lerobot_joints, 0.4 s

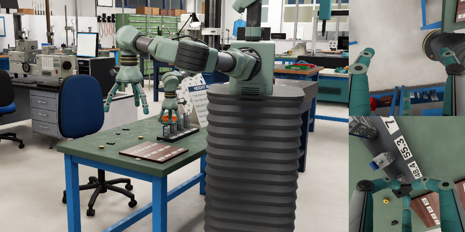R joints 79 53 -101 109 -130 88 112, 449 -284 73, 1 -2 -100, -20 98 -2, 26, tips 0 -23 132, 17 9 132, -18 10 132. L joints 113 71 -101 106 -122 121 -96, 424 419 304, 0 0 -100, 0 -100 0, 142, tips 0 82 147, 71 -41 147, -71 -41 147. Torso joints 434. Base. Camera -39 1744 582, 22 -95 -22, -97 -22 1
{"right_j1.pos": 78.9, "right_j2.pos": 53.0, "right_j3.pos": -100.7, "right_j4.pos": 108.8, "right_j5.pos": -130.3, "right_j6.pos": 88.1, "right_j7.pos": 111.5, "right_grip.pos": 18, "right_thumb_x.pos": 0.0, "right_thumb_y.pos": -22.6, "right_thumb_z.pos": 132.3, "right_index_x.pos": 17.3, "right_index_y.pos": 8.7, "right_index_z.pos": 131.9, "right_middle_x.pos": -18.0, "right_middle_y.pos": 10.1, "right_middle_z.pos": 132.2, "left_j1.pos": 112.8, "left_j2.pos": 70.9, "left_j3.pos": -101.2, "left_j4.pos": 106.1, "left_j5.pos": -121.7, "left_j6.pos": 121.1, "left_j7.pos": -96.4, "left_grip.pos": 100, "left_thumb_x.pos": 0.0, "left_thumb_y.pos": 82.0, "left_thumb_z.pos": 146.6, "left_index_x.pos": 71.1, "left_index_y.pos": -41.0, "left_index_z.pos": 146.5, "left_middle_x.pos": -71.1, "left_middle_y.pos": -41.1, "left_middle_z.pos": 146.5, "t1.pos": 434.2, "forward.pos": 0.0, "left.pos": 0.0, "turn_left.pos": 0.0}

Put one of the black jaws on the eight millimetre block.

{"right_j1.pos": 78.1, "right_j2.pos": 52.9, "right_j3.pos": -100.8, "right_j4.pos": 108.6, "right_j5.pos": -131.0, "right_j6.pos": 87.4, "right_j7.pos": 111.7, "right_grip.pos": 8, "right_thumb_x.pos": 0.0, "right_thumb_y.pos": -18.7, "right_thumb_z.pos": 130.3, "right_index_x.pos": 15.9, "right_index_y.pos": 7.4, "right_index_z.pos": 131.0, "right_middle_x.pos": -15.0, "right_middle_y.pos": 6.1, "right_middle_z.pos": 129.8, "left_j1.pos": 112.8, "left_j2.pos": 71.0, "left_j3.pos": -101.2, "left_j4.pos": 106.1, "left_j5.pos": -121.7, "left_j6.pos": 121.1, "left_j7.pos": -96.4, "left_grip.pos": 100, "left_thumb_x.pos": 0.0, "left_thumb_y.pos": 82.0, "left_thumb_z.pos": 146.6, "left_index_x.pos": 71.1, "left_index_y.pos": -41.0, "left_index_z.pos": 146.5, "left_middle_x.pos": -71.1, "left_middle_y.pos": -41.1, "left_middle_z.pos": 146.5, "t1.pos": 434.2, "forward.pos": -0.2, "left.pos": -0.1, "turn_left.pos": 0.0}
